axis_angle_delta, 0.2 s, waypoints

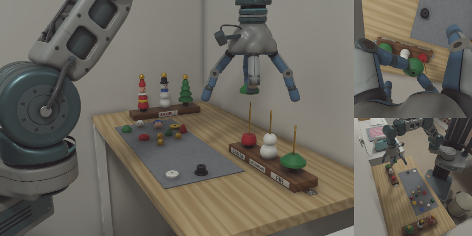R 486 -384 175, 0 0 -100, 94 35 0, 32, tips 0 -26 127, 98 0 155, 0 26 128, -99 0 155. Camera -289 -586 370, 85 43 -30, 44 -90 -2

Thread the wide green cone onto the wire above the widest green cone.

position: -1.4 -4.9 -1.1; rotation: 0.00 0.00 -1.00 7.5; gripper: 1.8; thumb: 0.0 0.7 -0.5; index: -0.1 0.0 0.1; middle: 0.0 -1.2 -1.0; ring: 0.0 0.0 0.0
